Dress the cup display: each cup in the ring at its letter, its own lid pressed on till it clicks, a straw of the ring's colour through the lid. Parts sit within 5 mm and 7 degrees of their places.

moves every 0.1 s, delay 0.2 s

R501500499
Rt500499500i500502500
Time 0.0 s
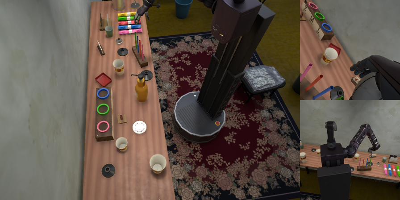C558 R490753571500600500413500451080t513490603i518589604m503590605r489590602l476588586e521657548

Rt500493497i500508496m500505498r500502499
R501501499t500486493i500515492m500511494r500508496l499504497
Rt499484489i500519487m500517488r500512493l499509493
Rt500486489r500518487l498515486
Ri500509492m500509493r500513490l499513488
Rt500496496i500504496m500506496r500509493
Rt500498498i500502498
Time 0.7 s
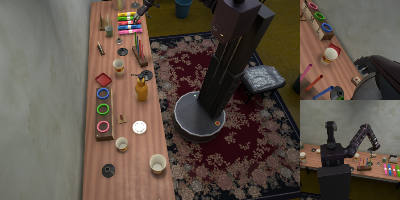C558 R490753571500600500413500451080t512473593i518606594m503605595r489602595l476595581e521657548

Ri500499501m501500500r500499501l499503497
R504501504500501500500t501506506i500493505m500494504r500494504l501495504
R507502512500502500500t500510508l501495505
R512504524500505500500i500493505m500495504r500495504l501496504
R518507535500508500500t500502501i500495504m500495504r500496504l500499502
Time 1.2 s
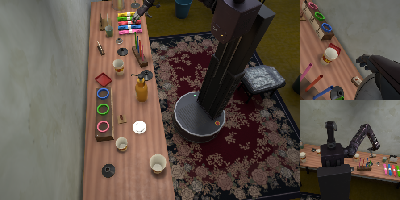C558 R490753572500600500413500451080t512470590i518608592m504608593r489609590l475602574e521658548

R522508544500511500500i500496503m500495504r500496503
R525509549500514501500t500499499r500496502
R526509551500517501500t500502501
R526509551501518500500t500501500i500498500r500499501
R526509552501519500500t500505503i500496502m500498501
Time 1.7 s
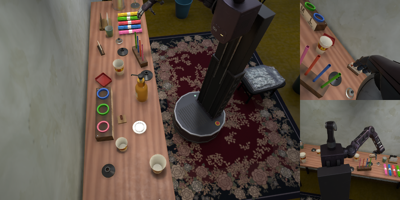C558 R497756587500600500407500462080t513477596i518600598m503601599r489602595l476597579e524662560

R526509551501520500500t500501501i500499500m500499500
R526510551500520500500t501500501i500502500m500501500
R525510551501519500500t500499500m500501499
R525509551501518500500
R525509551501517500500
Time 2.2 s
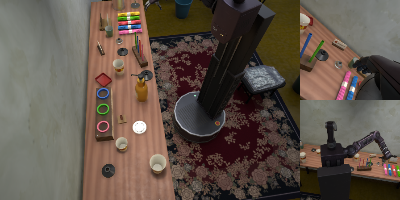C558 R511760616500600499400500497080t513480598i518598599m503599600r490600596l476596580e531669575

R524509549501516500500
R522508545501513500500
R518506535500509500500
R513505525500505500500
R507503514501503501500
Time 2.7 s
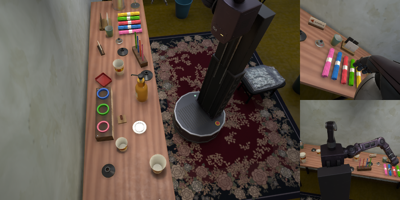C558 R522765641500600500403500524080t513479598i518600599m503599599r490600596l476596580e541678588

R503502505
hold
hold
hold
R500500499
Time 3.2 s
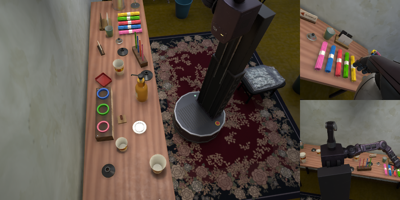C558 R526766648499600500405499530080t513479598i518600599m503599599r490600596l476596580e546681593

hold
B503501504
B510504514
B519508528
B529512543
B537515555
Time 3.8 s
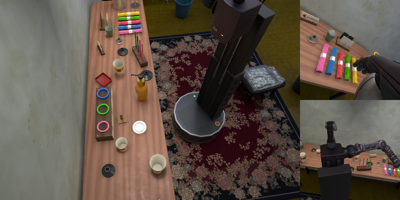C558 R523766646499600500404499528080t513479598i518600599m503599599r490600596l476596580e543681590

B544518564
B547520570
B550522574
B550522575
B548521572
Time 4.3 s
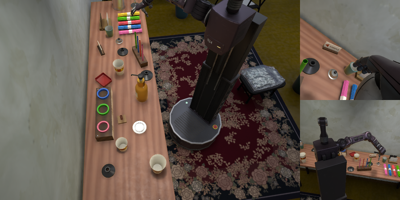C558 R478766597499600500400499505080t513479598i518600599m503599599r490600596l476596580e515681553

B545520567
B540517559
R502501501500500500500 B533514549
B524510537
B515506523
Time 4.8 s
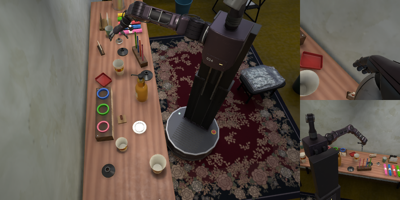C558 R446766534500600500402500480080t513479598i518600599m503599599r490600596l476596580e491681500

hold
hold
hold
hold
R501499496
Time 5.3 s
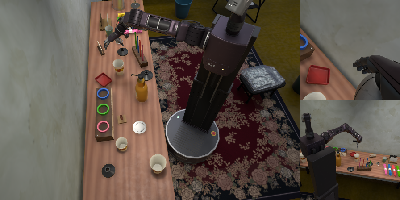C558 R441766521500600500403500475080t513479598i518600599m503599599r490600596l476596580e487682484

hold
hold
hold
hold
hold
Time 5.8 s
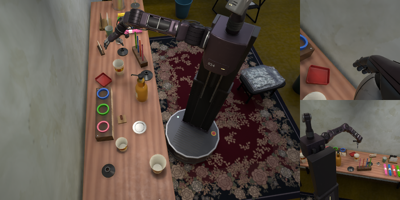C558 R441766520500600500403500475080t513479598i518600599m503599599r490600596l476596580e487681484

hold
R501501498
R501504498e500503500
R501511499e500510500
R501518499e500518499
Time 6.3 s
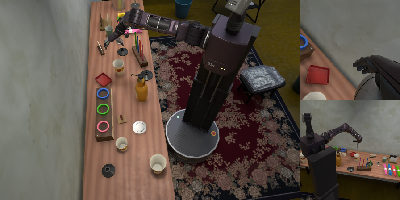C558 R441766521500600500403500475080t513479598i518600599m503599599r490600596l476596580e487681484

R500524499e500523500
R500529499e501526502
R501530499e501526503
R501527499e501524502
R501522499e500521499
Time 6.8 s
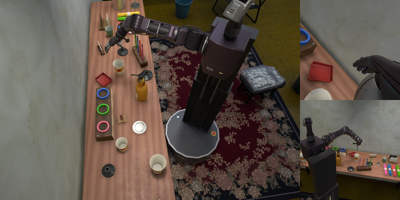C558 R441777521500600500403500475080t513479598i518600599m503599599r490600596l476596580e487690484

R501521499e500521499
R501522499e499522499
R501521498e499521499
R501519499e499519499
R501517499e500517499
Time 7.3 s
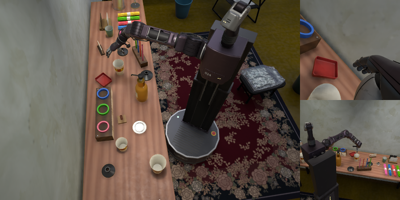C558 R441788521500600500403500475080t513479598i518600599m503599599r490600596l476596580e488702485

R501518499e500517500
R501519499e500518500
R500520499e500519500
R500519499e500518499
R501516499e500516497
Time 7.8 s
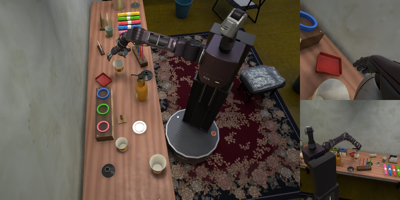C558 R441797521500600500403500475080t513479598i518600599m503599599r490600596l476596580e488711485

R501511499e498514495
hold
hold
hold
hold
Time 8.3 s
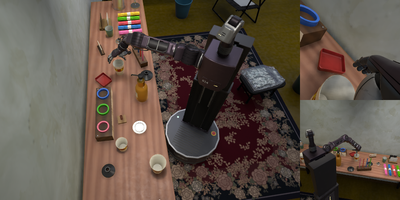C558 R441803521499600500403500475080t513479598i518600599m503599599r490600596l476596580e487719484

R501501499
Rt500502501i500496502m500497502r500496502l500498502
R502506499t500503501m500501500
R504513500t500507503i500494503m500499500r500497502
R504520500t500502501i500499500m500500501
R503525500t500504501i500497501m500498501
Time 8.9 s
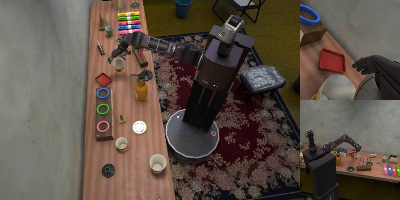C558 R441804521500600500403500475080t513481599i518596600m503599600r490597598l476594581e487719484

R502524499t500509503i500494502m500496502
R501520499500501500500t500499499i500501499m500499500
R501512499t500496499i500503499m500499501
hold
hold
